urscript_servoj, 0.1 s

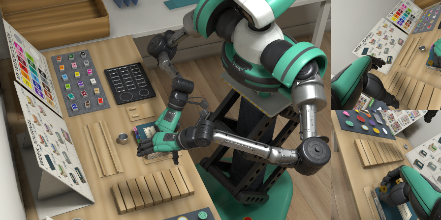R joints 33 38 -56 131 18 -82 47, 391 -39 53, 0 0 -100, 94 35 0, 14, tips 15 32 124, 24 61 126, 6 60 125, -10 41 58, -21 40 52. L joints 70 52 -58 105 84 -54 -9, 539 90 206, 12 -19 -98, -56 80 -22, 96, tips 15 12 123, 21 -106 124, 4 -106 125, -13 -107 122, -28 -104 102. Torso joints 243. Base. Camera 1242 1022 1553, -44 -56 -70, -79 61 1
servoj([0.5821, 0.6667, -0.9724, 2.2824, 0.3082, -1.4373, 0.8233]) # right
rq_move(218) # right
set_thumb([0.015, 0.032, 0.124]) # right
set_index([0.024, 0.061, 0.126]) # right
set_middle([0.006, 0.060, 0.125]) # right
set_ring([-0.010, 0.041, 0.058]) # right
set_little([-0.021, 0.040, 0.052]) # right
servoj([1.2209, 0.9031, -1.0142, 1.8409, 1.4637, -0.9476, -0.1508]) # left
rq_move(0) # left
set_thumb([0.015, 0.012, 0.123]) # left
set_index([0.021, -0.106, 0.124]) # left
set_middle([0.004, -0.106, 0.125]) # left
set_ring([-0.013, -0.107, 0.122]) # left
set_little([-0.028, -0.104, 0.102]) # left
set_torso([0.243])
set_base([0.000, 0.000, 0.0000])

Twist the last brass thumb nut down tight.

servoj([0.5472, 0.4919, -1.0042, 2.2415, 0.0388, -1.7458, 1.1282]) # right
rq_move(255) # right
set_thumb([0.017, 0.042, 0.121]) # right
set_index([0.023, 0.053, 0.123]) # right
set_middle([0.006, 0.056, 0.123]) # right
set_ring([-0.010, 0.041, 0.057]) # right
set_little([-0.021, 0.041, 0.052]) # right
servoj([1.2217, 0.9022, -1.0146, 1.8409, 1.4624, -0.9479, -0.1497]) # left
set_base([0.000, 0.000, 0.0002])
